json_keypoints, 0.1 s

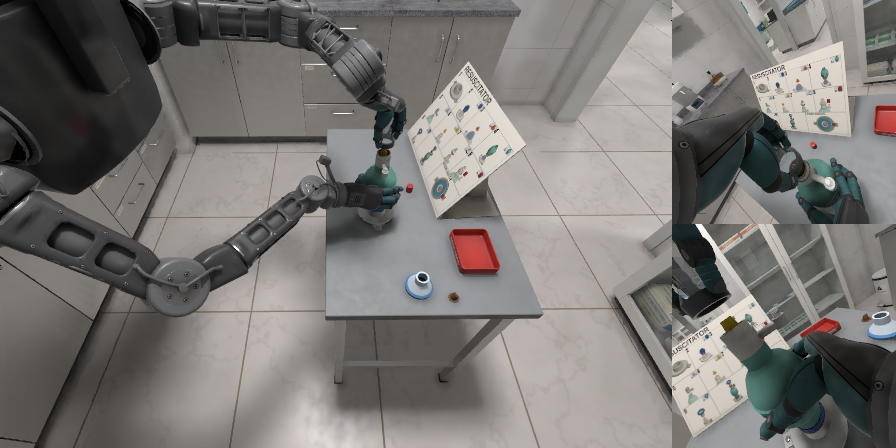R 580 211 117, 31 86 -40, 94 -33 0, 95, tips 15 -11 123, 21 104 125, 4 94 125, -12 93 121. L 578 213 269, 0 -1 -100, -51 -86 0, 38, tips 15 -19 124, 24 -71 125, 7 -72 125, -10 -43 56. Base. Camera 587 -448 748, -12 61 -78, 98 20 0
{"right": {"points": [543.7, 107.8, 165.8, 526.3, 230.4, 117.2, 634.5, 192.1, 117.5], "thumb": [15.1, -10.9, 123.4], "index": [21.2, 103.7, 124.9], "middle": [4.3, 94.3, 125.3], "ring": [-12.3, 93.1, 121.4]}, "left": {"points": [577.9, 213.6, 388.5, 563.7, 187.6, 268.7, 593.1, 237.7, 268.4], "thumb": [14.6, -18.8, 124.2], "index": [24.3, -71.5, 125.2], "middle": [6.8, -72.4, 125.1], "ring": [-9.9, -42.8, 56.1]}, "base": [0.0, 0.0, 0.000]}

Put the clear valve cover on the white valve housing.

{"right": {"points": [543.5, 107.8, 165.7, 535.6, 227.1, 117.2, 624.7, 195.6, 117.4], "thumb": [15.1, 9.0, 126.9], "index": [20.7, 95.2, 127.4], "middle": [4.2, 91.0, 125.3], "ring": [-12.3, 94.2, 121.4]}, "left": {"points": [577.9, 213.6, 386.5, 567.5, 194.1, 266.7, 589.3, 231.2, 266.4], "thumb": [15.7, -34.5, 121.2], "index": [23.2, -63.8, 123.5], "middle": [6.6, -64.5, 122.5], "ring": [-9.9, -42.1, 55.7]}, "base": [0.0, 0.1, 0.000]}
